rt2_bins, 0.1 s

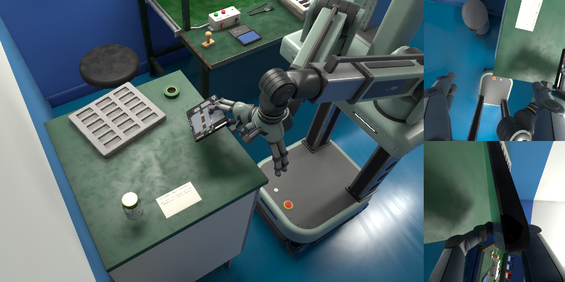R 535 -146 118, 42 -80 -43, 23 -36 90, 1, tips 0 -8 143, 12 10 146, -12 10 146. L 554 115 227, 0 0 -100, 14 -99 0, 126, tips 0 75 145, 12 -74 147, -12 -74 147. Camera 960 495 997, -32 -50 -80, -85 52 2

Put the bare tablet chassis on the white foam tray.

0 141 115 128 126 128 134 254 128 128 128 128 128 128 128 128 128 128 128 128 128 128 128 0 128 128 128 128 128 128 128 128 128
